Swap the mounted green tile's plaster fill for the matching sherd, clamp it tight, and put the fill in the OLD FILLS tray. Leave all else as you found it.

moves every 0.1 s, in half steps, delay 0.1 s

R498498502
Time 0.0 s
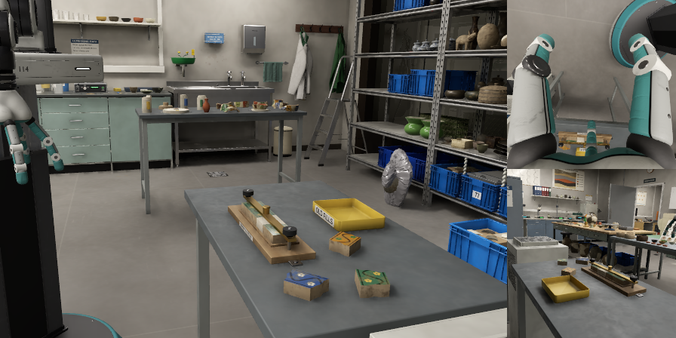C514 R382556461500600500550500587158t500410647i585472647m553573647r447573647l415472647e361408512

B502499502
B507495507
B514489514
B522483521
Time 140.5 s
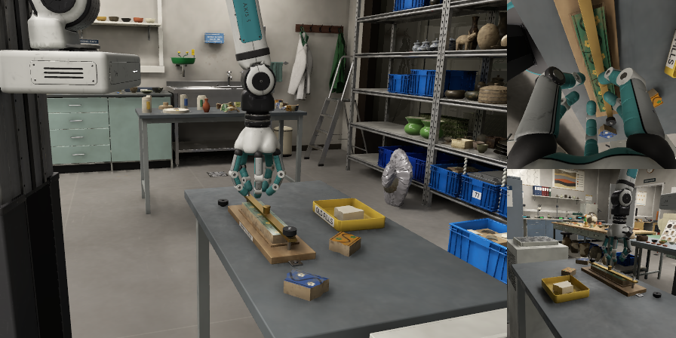C514 R502578509500600499570499429043t500470646i529491647m517524646r482524646l471491647e471418503

R467498564500386500500
R465498564500386500500
R467498564502386500500
R468498566502386500500
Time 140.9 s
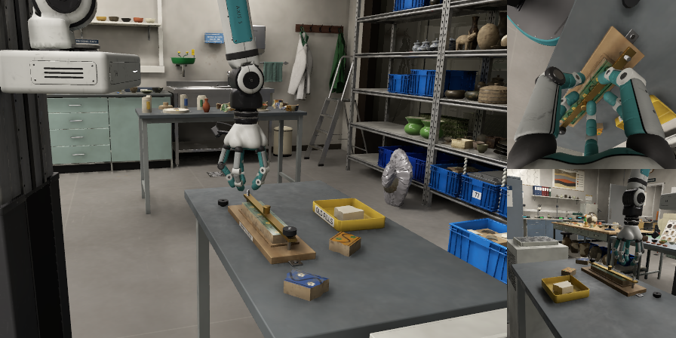C514 R495578524500600500600500507043t500470646i529491647m517524646r482524646l471491647e468418513

R466498568500386500500
R464498570500388502500
R462502571500388502500
R461512575502386500500
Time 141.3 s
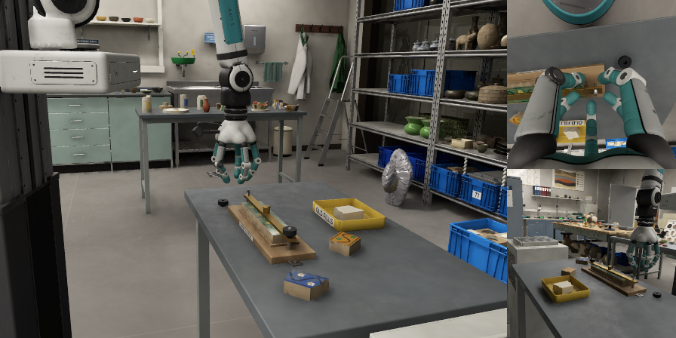C514 R488578539500600500560500580043t500470646i529491647m517524646r482524646l471491647e463417524

R463526572502388500500
R467548564500394500500
R476558544500412500500
R487552522502438500500
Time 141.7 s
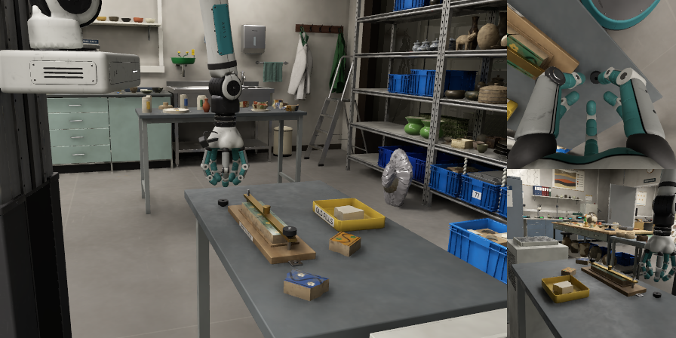C514 R481586554500600499483501599043t500470646i529491647m517524646r482524646l471491647e461423537

R495536505502462500500
hold
R500502498
hold
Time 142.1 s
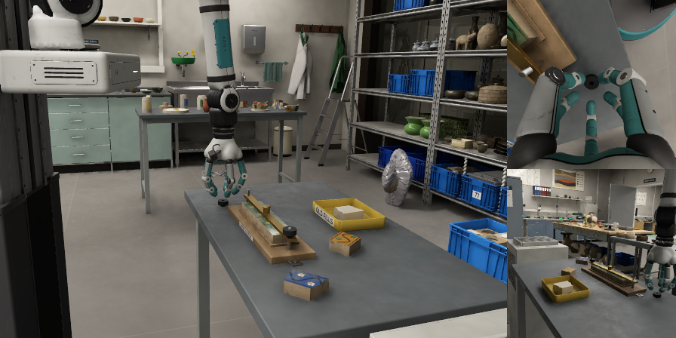C514 R480593556500600500460500592043t500470646i529491647m517524646r482524646l471491647e463431542

R498498498500500500500
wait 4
R499498496
hold
hold
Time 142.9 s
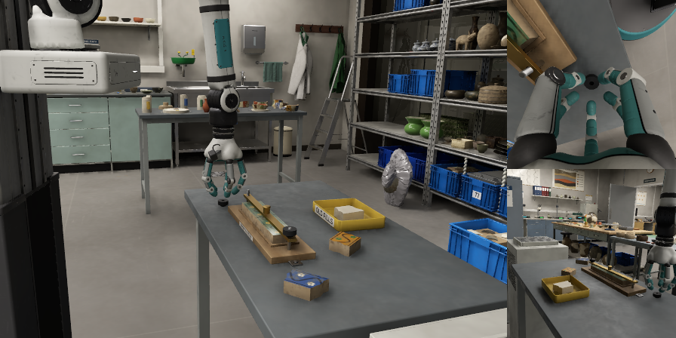C514 R480593556500600500460500592043t500470646i529491647m517524646r482524646l471491647e463431542

hold
R497512496
R499528496
R499534496
R498530498
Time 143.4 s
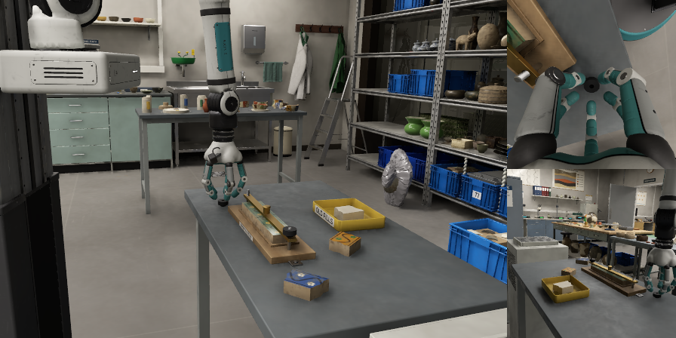C514 R480596555500600500460500592043t500470646i529491647m517524646r482524646l471491647e464433543

R498516498
hold
hold
Rt500501500i498500500m500499500r501499500l502500500
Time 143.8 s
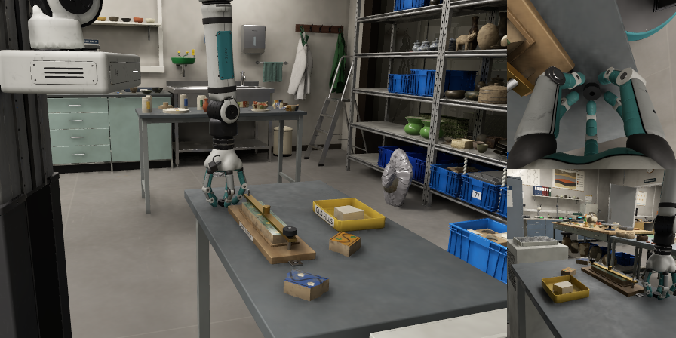C514 R480600555500600500460500592043t500470646i529491647m517524646r482524646l471491647e466437544

Rt500505500i495501500m498496500r503496500l505502500
Rt500508500i492503500m496494500r505494500l508503500
Rt500510500i490503500m494492500r506492500l510503500
Rt500502499i496502498m498497499r502497499l504501498
Rt500506497i490503495m494492496r506492496l510503495
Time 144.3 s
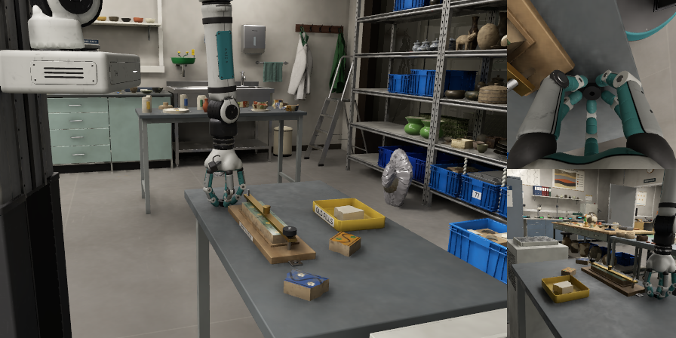C514 R480600555500600500460500592028t500479647i521493647m513518647r487518647l479493647e466437544

Rt500511494i485505492m491487492r509487492l515505492
Rt500513494i483505491m489486491r511486491l517506491
Rt500511495
hold
